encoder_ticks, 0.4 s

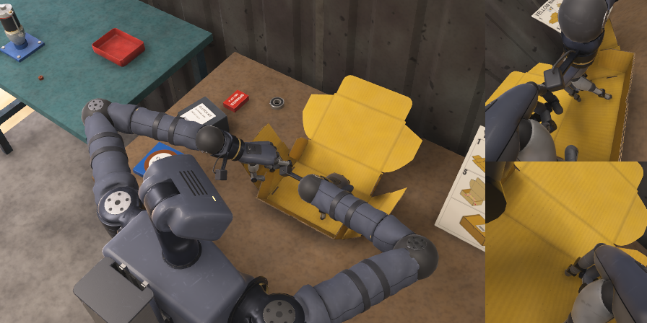R joints 86 26 -100 109 43 -79 92, 537 -35 15, 5 0 -100, 100 0 5, 60, tips 5 -10 123, 14 85 128, 7 45 63, -10 43 56, -22 42 51. L joints 94 62 -95 134 60 -40 38, 446 92 119, 19 -21 -96, -64 72 -28, 29, tips 16 -16 107, 16 -78 108, 6 -44 74, -10 -40 66, -22 -39 60. Torso joints 559. Base. Camera -282 -552 1370, 44 46 -77, 64 -77 -9
3030,2344,915,3287,2537,1153,3090,60,5,-10,123,14,85,128,7,45,63,-10,43,56,-22,42,51,3115,2750,964,3570,2736,1588,2482,29,16,-16,107,16,-78,108,6,-44,74,-10,-40,66,-22,-39,60,559,0,0,2048

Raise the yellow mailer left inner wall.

3007,2339,901,3271,2520,1167,3095,45,15,11,127,15,81,128,7,45,63,-10,43,56,-21,41,52,2952,2627,1002,3674,2335,1296,2889,29,16,-17,107,16,-78,108,6,-43,74,-11,-39,66,-21,-39,59,559,0,0,2048
